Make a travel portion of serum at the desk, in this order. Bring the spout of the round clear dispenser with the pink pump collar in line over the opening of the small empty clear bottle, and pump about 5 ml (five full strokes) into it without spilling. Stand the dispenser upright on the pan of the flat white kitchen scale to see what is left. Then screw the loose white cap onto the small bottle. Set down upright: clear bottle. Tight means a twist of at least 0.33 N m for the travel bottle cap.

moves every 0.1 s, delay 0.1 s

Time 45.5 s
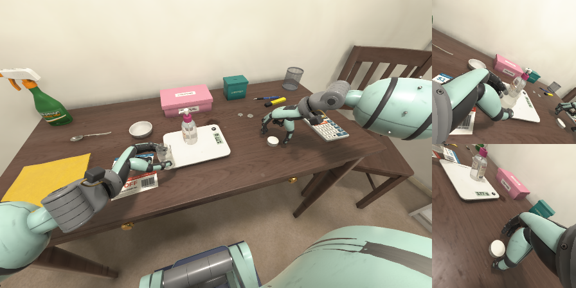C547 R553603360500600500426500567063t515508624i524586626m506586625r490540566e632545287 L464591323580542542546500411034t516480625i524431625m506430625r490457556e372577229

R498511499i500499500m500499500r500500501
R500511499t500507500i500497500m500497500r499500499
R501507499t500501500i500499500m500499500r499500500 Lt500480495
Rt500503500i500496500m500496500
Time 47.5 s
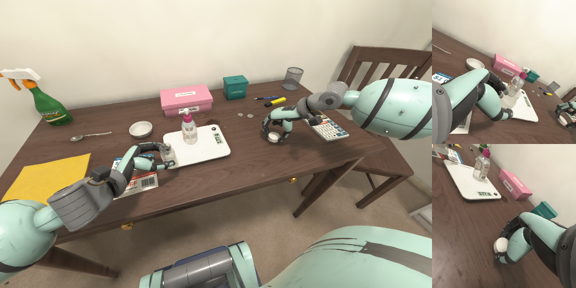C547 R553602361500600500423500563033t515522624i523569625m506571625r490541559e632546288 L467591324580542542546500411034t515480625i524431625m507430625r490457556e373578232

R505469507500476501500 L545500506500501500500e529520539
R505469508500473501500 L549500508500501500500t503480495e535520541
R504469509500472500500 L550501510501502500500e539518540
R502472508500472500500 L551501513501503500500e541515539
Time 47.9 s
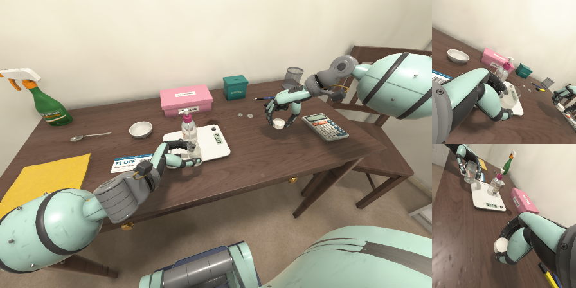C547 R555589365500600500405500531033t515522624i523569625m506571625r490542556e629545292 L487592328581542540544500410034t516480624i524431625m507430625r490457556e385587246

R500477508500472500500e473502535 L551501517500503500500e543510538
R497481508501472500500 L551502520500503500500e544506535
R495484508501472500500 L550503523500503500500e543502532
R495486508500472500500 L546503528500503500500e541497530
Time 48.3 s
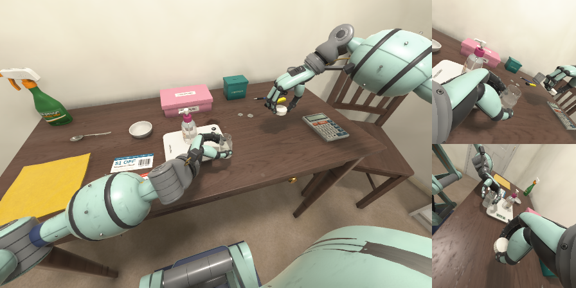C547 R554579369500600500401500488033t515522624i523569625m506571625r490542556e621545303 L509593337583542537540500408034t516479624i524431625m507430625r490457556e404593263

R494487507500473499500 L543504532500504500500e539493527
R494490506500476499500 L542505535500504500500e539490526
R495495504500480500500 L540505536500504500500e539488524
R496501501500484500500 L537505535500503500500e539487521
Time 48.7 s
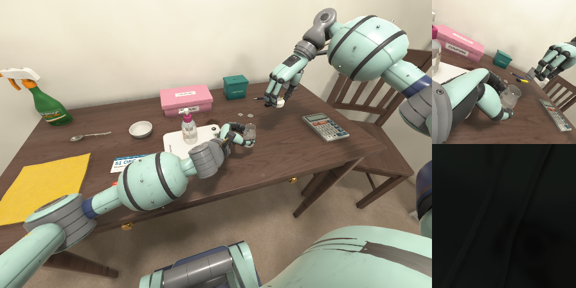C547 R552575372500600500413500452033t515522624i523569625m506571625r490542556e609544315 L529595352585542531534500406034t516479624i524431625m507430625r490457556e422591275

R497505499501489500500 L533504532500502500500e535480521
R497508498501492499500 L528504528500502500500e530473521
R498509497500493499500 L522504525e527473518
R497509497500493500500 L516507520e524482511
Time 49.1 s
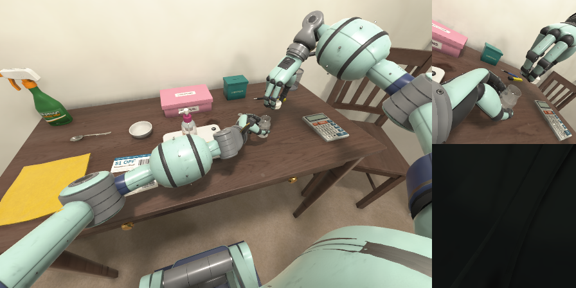C547 R550577372500600500422500437033t515522624i523569625m506571625r490542556e603544318 L543597366586542528530500405034t516479624i524431625m507430625r490457556e438583285

R497509497500492500500 L511510514500500500500
R497508497500493500500 L505511507
R498507498500494500500 L501511501t500480496
R498505498500495500500 L500507499
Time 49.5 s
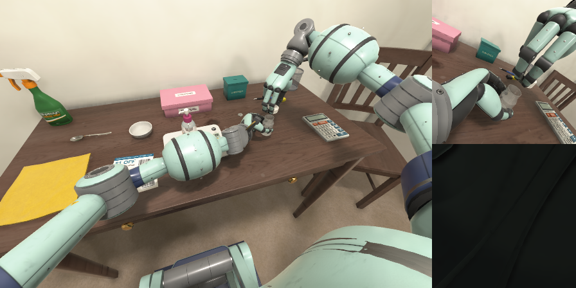C547 R549582372500600500430500429033t515522624i523569625m506571625r490542556e600546320 L547602372587542527530500405034t516479624i524431625m507430625r490457556e446579288

R499503497500497500500 L500503499
L499503499
hold
hold
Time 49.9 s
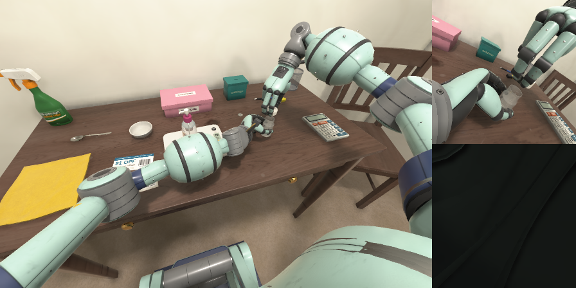C547 R548583372500600500433500426033t515522624i523569625m506571625r490542556e599547321 L548603372587542527530500405034t516480625i524431625m507430625r490457556e447581287

R501504500t503531490i499486496m499483494r500501500 Lt501471491i498514496m499514494
R503509500t503533489i499485495m499482493 Lt502465488i498517495m499517493
R505513500t503534488i498483495m499481493 L499503499t502464488i498518495m499518493
R505515501i498484495
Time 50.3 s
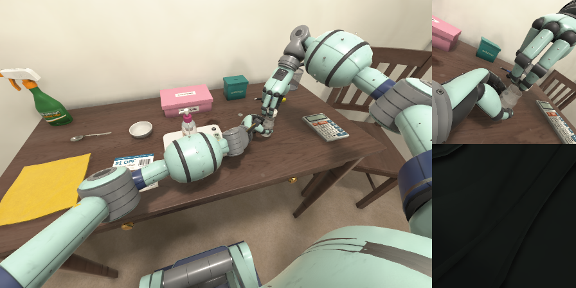C547 R549586372500600500432500426032t515522624i524568625m506570625r490543556e599547321 L548603372587542527530500405033t516479624i524431625m507430625r490457556e447581287

R503514500 L498504499
R501511499
R500509499501501500500
R501511499500505500500 L499504499
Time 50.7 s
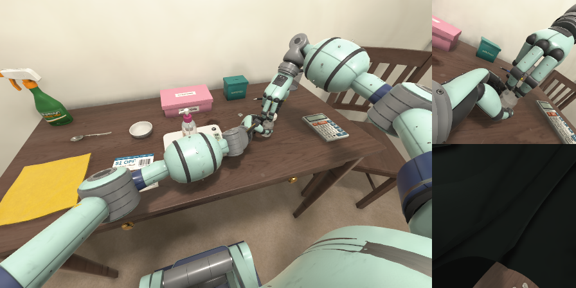C547 R550590373500600500432500426032t515522624i524568625m505570625r490543556e599550321 L548603372587542528530500405033t517479625i525431626m507430625r490457556e447581287

R501511499500516500500
R501511499500529499500
R501511499499538499500e521505484
R501511499499544499500e525502480
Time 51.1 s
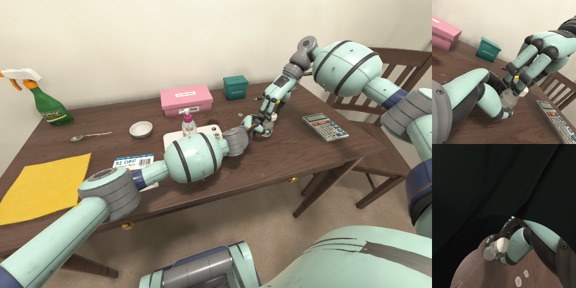C547 R550590373500600501413500451032t513521624i525566624m505569624r490543556e605551317 L548603372587542528530500405033t517479625i525431626m507430625r490457556e447581288

R501511500499546499500e525502477
R501511500499546500500e521500480
R501510500499544500500
R502510500499542500500
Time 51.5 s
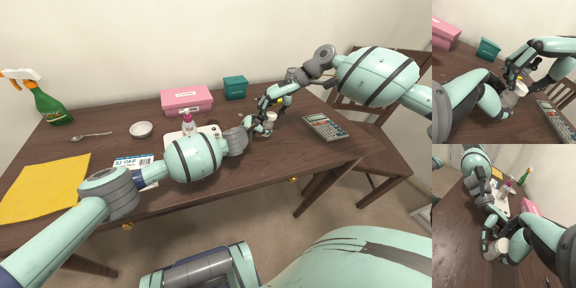C547 R550590373500600500401500516031t508522624i525565624m505570625r490543556e619549305 L548603372587542527530500405033t516478624i525431626m507430625r490457556e447581288

R502511499499539500500
R501511499499537499500
R502511499499536499500
R503511500499536499500
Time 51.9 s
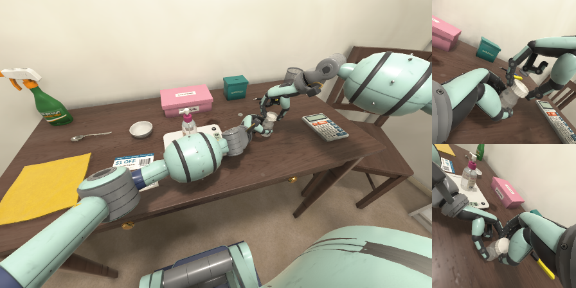C547 R550590373500600501426499567031t507522624i525565624m506570625r490543556e626546298 L548603372587542527530500405033t516478624i525430626m507429625r490457556e447581288

R502511500499536499500
R503511500499539499500
R504511500498542499500
R504510499498544499500
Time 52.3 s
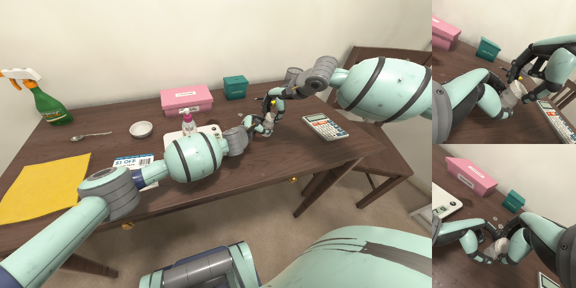C547 R550591373499600501473499596031t510521624i525566624m505569625r490543556e626547298 L548603372587542527530500405033t516478624i525431626m507430625r490457556e447581288

R503509499499546498500
R502508500499547498500
R502504499499547499500
R503504499499546499500t503534488i496484495m500484494e460511532
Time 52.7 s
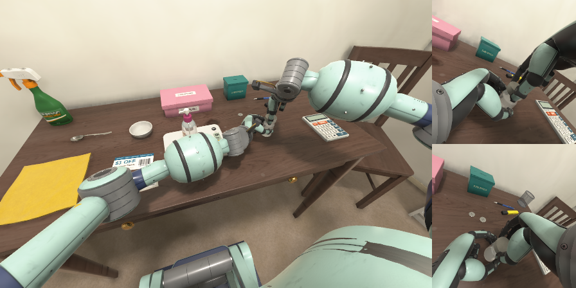C547 R550592373499600500541500591031t515522624i525567625m505569625r490543556e616551308 L548603372587542527530500405033t516478624i525431626m507430625r490457556e447581287

R503505499499546499500e459501531
R502505499499544499500e464481528
R502504499499539498500t502535488m501484494e466468525
R503504499499536498500e469467520 Le502498501
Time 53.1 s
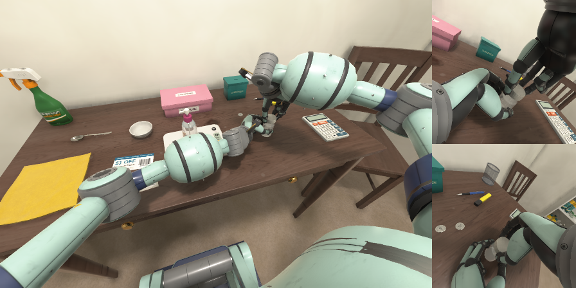C547 R550592373499600500588501547032t514522624i524568625m505569625r490543556e603548319 L548603372587542527530500405033t516478624i525431626m507430625r490457556e447581287

R503504499500531499500e473475515 Le502498501
R503504498500525499500t502531491i498486496m500485495e477483511
R503504498500515499500t502515497i499494499m500493498e481492509
R503504498499506500500t501500500i500501500m499500500
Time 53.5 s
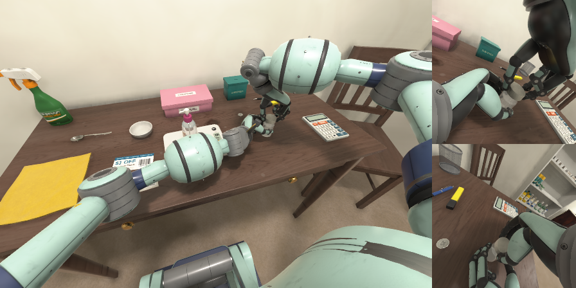C547 R550592373500600501600500508032t511521624i525567625m506569625r490543556e594536324 L548603372587542527530500405033t516479624i525431626m507430625r490457556e447581287

R502504498499502500500t502500500m500501500
Rt501500500i499502500m500501500
Rm500501500
Rt501500500i500502500m500502500
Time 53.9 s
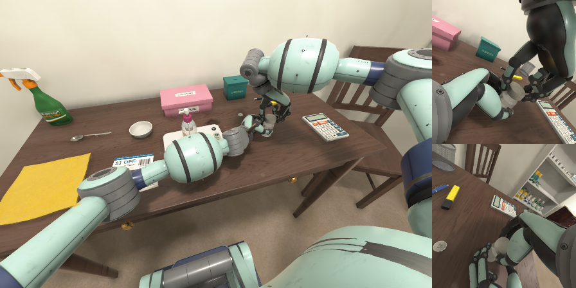C547 R550593373500600500600500504037t512518624i524569625m506571625r490543556e593535324 L548603372587542527530500405033t517479624i525431626m507430625r490457556e447581287

R501500499t501496499i500506500m500506500r500499501
Rt502494499i500510500m500509500r500499505
Rt503493500i500510500m500508500r500497507
Rt502497500r500498507
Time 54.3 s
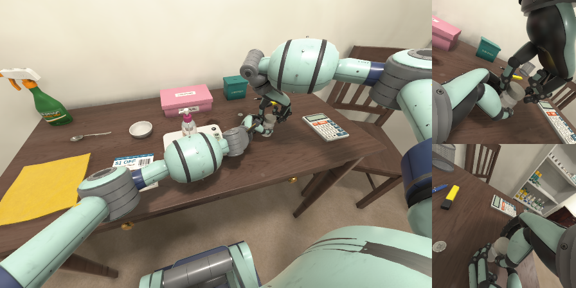C547 R550593373500600500600500504048t514514623i524576625m506578625r490542559e593535324 L548603372587542527530500405033t517479624i525431626m507430625r490457556e447581287

Rm501502500r500499505
Rt500502500
hold
Rr500500501
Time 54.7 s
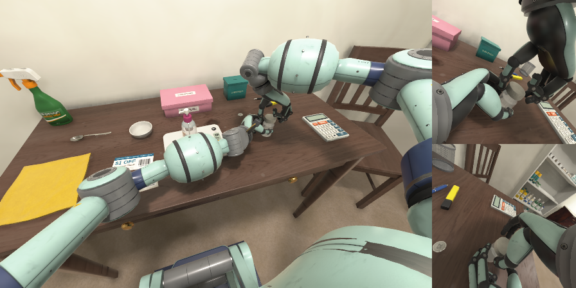C547 R550593373500600500600500504053t515512624i524581625m506581625r490540565e593535324 L548603372587542527530500405033t517479624i525431626m507430625r490457556e447581287

hold
hold
R500498499t500498500i499502500m500502500
R499497500500498500500i499503500e492495503
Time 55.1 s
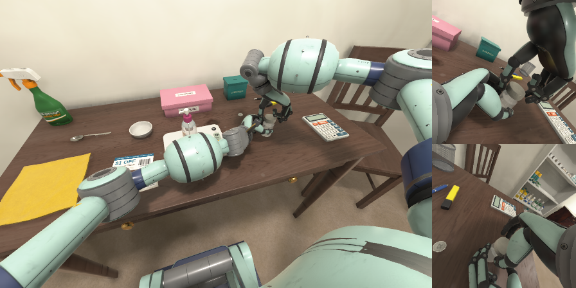C547 R550593373500600500600500504053t515513624i524581625m507581625r490540566e593535324 L548603372587542527530500405033t517479624i525431626m507430625r490457556e447581287

R499496500500488500500m500502500e495486501
R499496499500477500500e502481497
R500497499500463501500e512486492
R501499499500452501500
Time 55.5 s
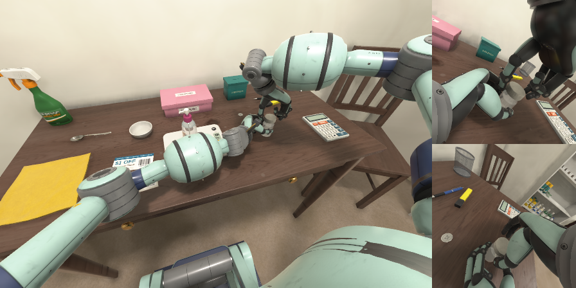C547 R549592373500600500595500530057t515511624i523583625m507583625r490540566e595529323 L548603372587542527530500405033t517479624i525431626m507430625r490457556e447581287

R502500498500448501500
R501500499500447501500
R501500499500446501500
R501499499500447501500
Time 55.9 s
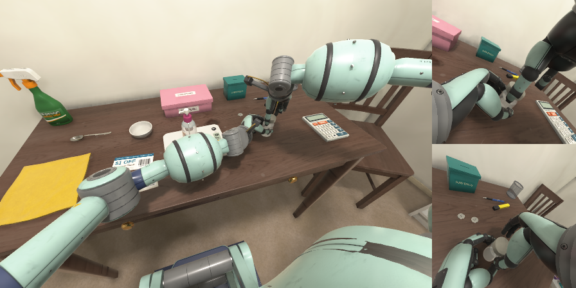C547 R550592373500600499545501589057t515511624i523583625m507583625r490540566e610529313 L548603372587542527530500405033t517479624i525431626m507430625r490457556e446581287

R501499499501452501500
R501500499501458501500e516505483
R501499499500462501500
R501499500499465501500
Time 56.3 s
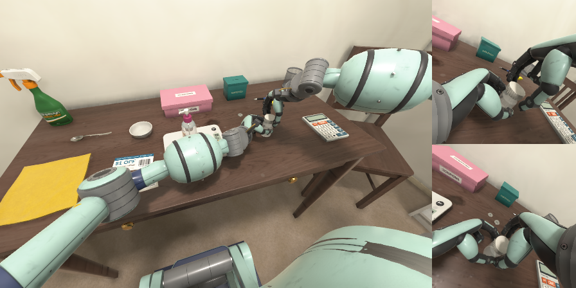C547 R550592373501600500475500597057t515511624i523583625m507583625r490540566e623534300 L548603372587542527530500405033t517479624i525431626m507430625r490457556e446581287

R501500500499469501500
R501500500500469501500
R501499499500469501500
R501499499500469501500
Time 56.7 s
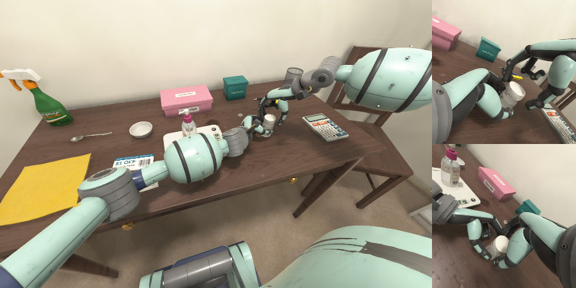C547 R550593373501600500432501573057t515511624i523583625m507583625r490540566e626535297 L548603372587542527530500405033t517479624i525431626m507430625r490457556e447581287

R500500500500470501500
R500499500501467501500e485508520
R500499499501463500500e480514526
R500500499500462500500e475519530 Le502500500
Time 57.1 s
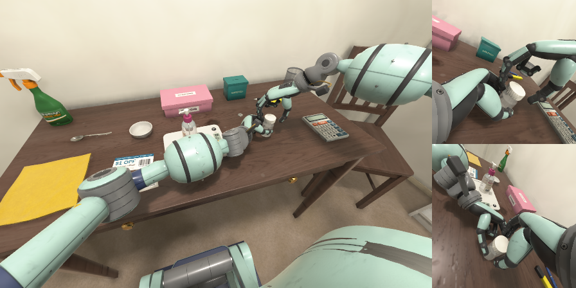C547 R550592373500600500405500532057t515511624i523583625m507583625r490540566e624536300 L548603372587542528530500405033t517478624i525431626m507430625r490457556e447581287

R500500499500461500500e469519533
R501501498500462500500
R501500499500473500500
R500499499500487500500
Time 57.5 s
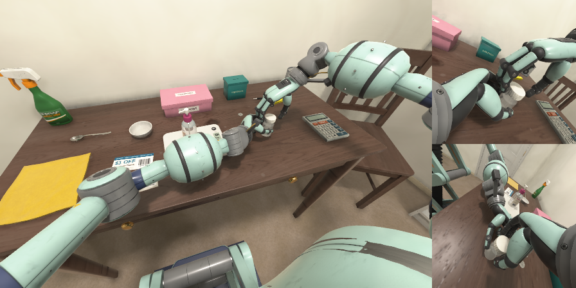C547 R550592373500600500403500476057t515511624i523583625m507583625r490540566e615542309 L548603372587542527530500405033t517479624i525431626m507430625r490457556e447581287

L499503499
R501499499
Lt502466488i497519494m498517494
hold
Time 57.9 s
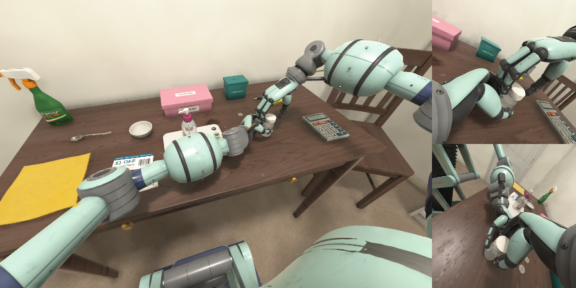C547 R550592373500600500405500470057t515511624i523583625m507583625r490540566e613543312 L548603372587542528530500405033t517479624i525431626m507430625r490457556e446581287

hold
hold
Rt500503500i500497500m500498500
R499499498t500506500i500494500m500495500
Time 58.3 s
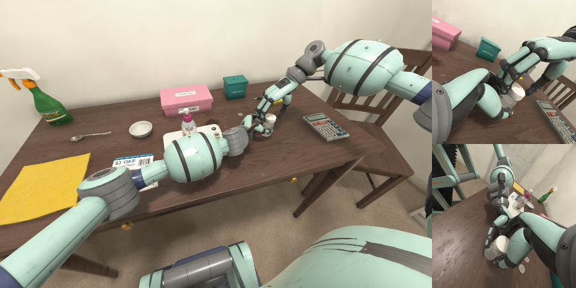C547 R550592373500600500405500470057t515511624i523583625m507583625r490540566e613543312 L548603372587542528530500405033t517479624i525431626m506430625r490457556e447581287

R498499497
Rt500505500i500495500m500495500
Rt500504500i500496500m500495500
R500499499i500496500m500495500
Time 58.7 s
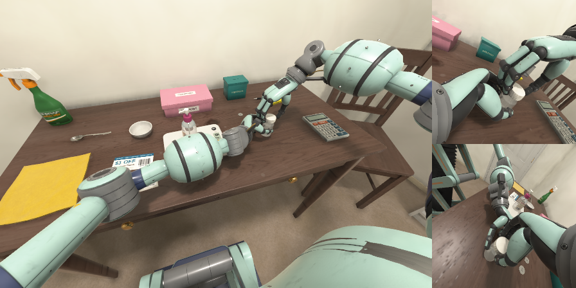C547 R549592372500600500405500470045t515517624i523577625m507577625r490540566e613543311 L548603372587542528530500405033t517479624i525431626m506430625r490457556e447581287

Rt500503500i500496500m500495500
Rt500503500i500496500m500495500
Rm500495500
Rt500498500i500497500m500501500
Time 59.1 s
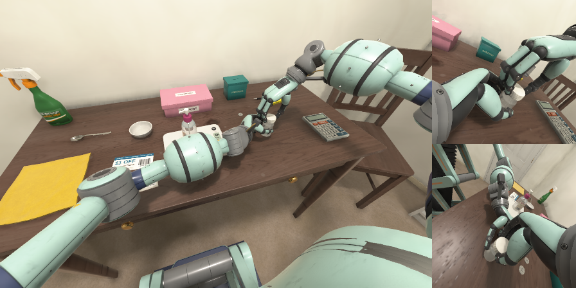C547 R549591372500600500405500470037t515520624i523572625m507572625r490540566e613543312 L548603372587542528530500405033t517479624i525431626m506430625r490457556e447581287

Ri500497501m500501500
R501500499500501500500t500506500i500499500m500496499
R501500499500509500500t501519496i499493498m499489497r500500498
R501501499500520500500t502527493i499489496m499486495r500500497
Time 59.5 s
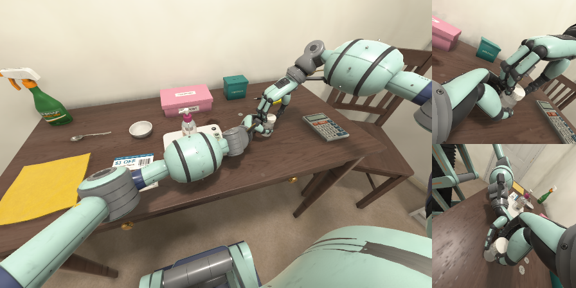C547 R549591372500600500404500472036t515520624i523571625m507572625r490540566e613543311 L548603372587542528530500405033t517479624i525431626m506430625r490457556e447581287

R501500499500532500500t502523494i499490498m499487496
R501500499500540500500t502524493i499488497m500485495r500500497
R500500499500541500500t503527492i498487497m500484495r500500497
R501501499500538500500t503530490i498485496m499482494
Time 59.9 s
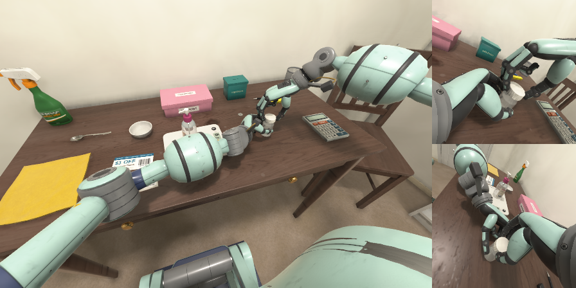C547 R549592372500600500403500523033t515523624i524570625m506571625r490540562e621542304 L548603372587542527530500405033t517478624i525431626m506430625r490457556e447581287

R501501500500537500500t503532489i498485496r500501497e505495495
R501501500500535500500
R501501499500534499500r500501497
R501501499499534499500
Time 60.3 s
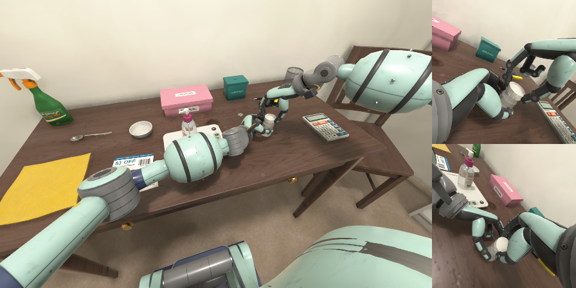C547 R549592373500600500429500570032t515523624i523570625m505571625r490541559e626540297 L548603372587542527530500405033t517478624i525431626m506430625r490457556e447581287

R501501500500535500500
R501501500500535500500m500482493r500501498e488510515 Le502499500
R501501499500534500500
R501502500500529500500
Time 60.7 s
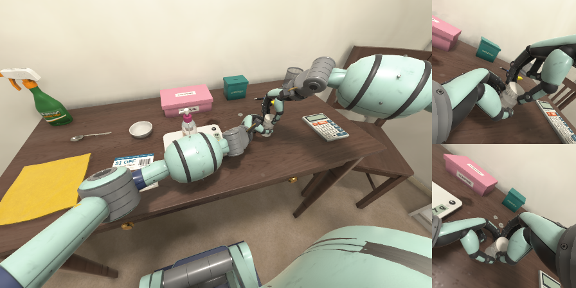C547 R549592373500600500474500596032t515523624i523570625m506571625r490542556e626542298 L548603372587542527530500405033t517478624i525431626m506430625r490457556e447581287

R501501500500517499500
R502501499499506499500 Lt501466488i496520493m500517494
hold
hold
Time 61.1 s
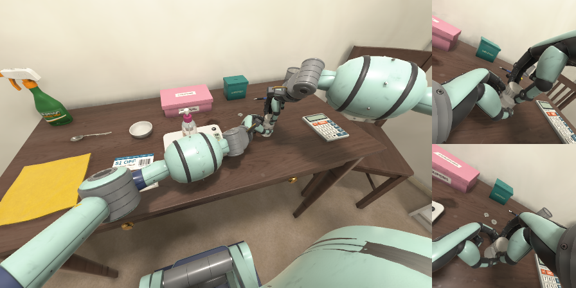C547 R549592373500600500495500600032t515523624i523570625m506571625r490543556e623543302 L548603372587542527530500405033t517479624i525431626m506430625r490457556e447581287

R501501499499515500500
R501501500499528500500
R501501500500524499500
R501501499500514499500
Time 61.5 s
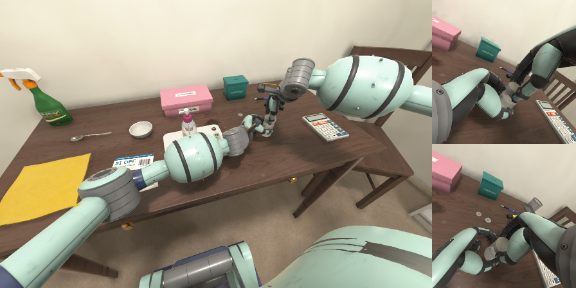C547 R549592373500600500521500598032t515523624i524569625m506570625r490543556e619543306 L548603372587542527530500405033t516479624i524431626m507430625r490457556e447581287

R501501499499507500500
hold
hold
R501501499500514500500
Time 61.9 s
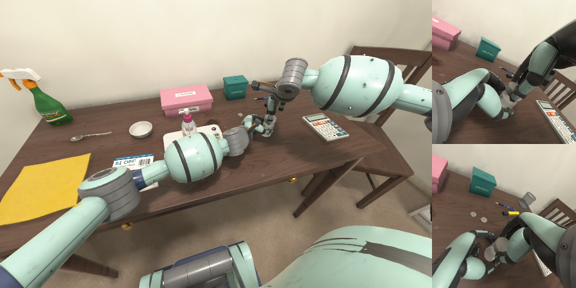C547 R549592373500600500530500595032t515523624i523569625m506570625r490543556e617544308 L548603372587542527530500405033t516479624i524431626m507430625r490457556e447581287

R502501500500526500500
R501501500499519499500
R501501499499507499500
hold
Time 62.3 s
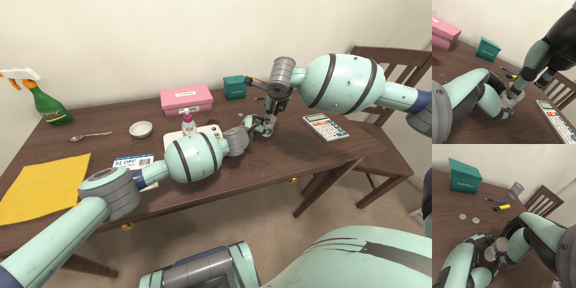C547 R549592373500600500554500584032t515522624i523569625m506570625r490543556e612545312 L548603372587542527530500405033t516479624i524431626m507430625r490457556e447581287

hold
R501501500500514500500
R501501500500526500500
R501501500499519500500
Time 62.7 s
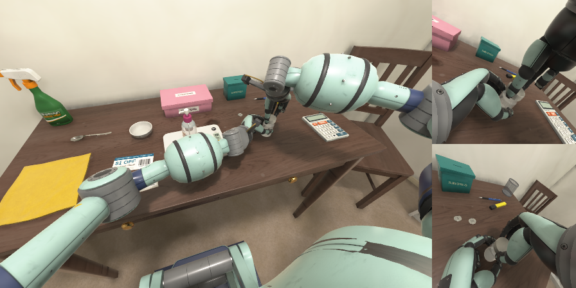C547 R549592373500600501566500575032t515522624i523569625m506570625r490543556e609545314 L548603372587542527530500405033t516479624i524431626m507430625r490457556e447581287

hold
R501501499500501500500
hold
hold
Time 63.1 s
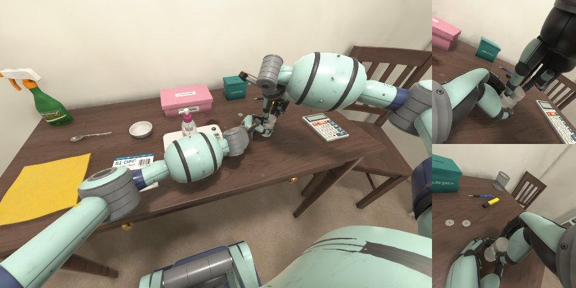C547 R549592373500600501574500568032t515522624i523569625m506570625r490543556e606546317 L548603372587542527530500405033t516479624i524431626m507430625r490457556e447581287

R501501499499514500500e483494512
R501501499499526500500e475490517
R501501500499519500500
R501501500500507500500
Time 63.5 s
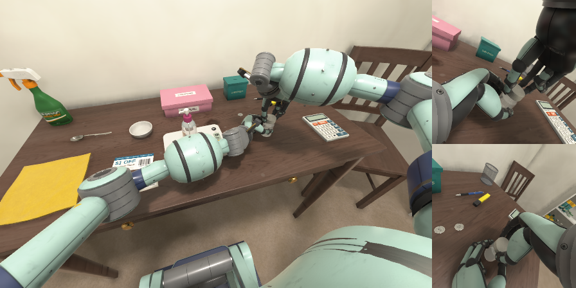C547 R549592373500600500587500549032t515522624i523569625m506570625r490543556e602544320 L548603372587542527530500405033t516479624i524431626m507430625r490457556e447581287

hold
hold
R501501500499514500500e482490511
R501501500499527500500e474482515 Le503500501
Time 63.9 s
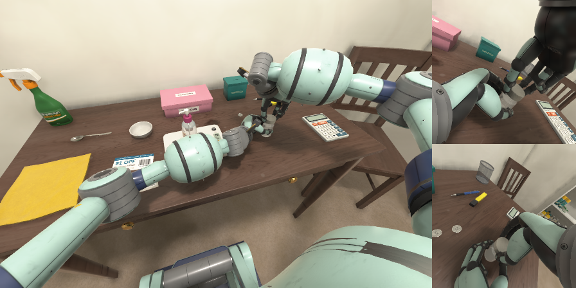C547 R549592373500600500590500543032t515522624i523569625m506570625r490543556e600544321 L548603372587542527530500405033t516479624i524431626m507430625r490457556e447581287

R501501500500524500500e475486513
R501501500500515500500e481491509
R501501499500507500500
hold
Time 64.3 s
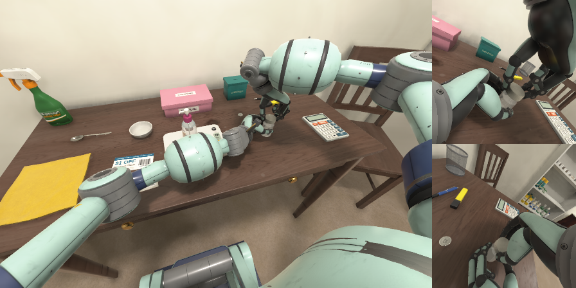C547 R549592373500600500599500514032t514522624i523569625m506570625r490543556e594536324 L548602372587542527530500405033t516479624i524431626m507430625r490457556e447580287

hold
Rt502526493i499490498m500487496
Rt501509498i500497499m500495499
Rt500499500i500501500m500501500
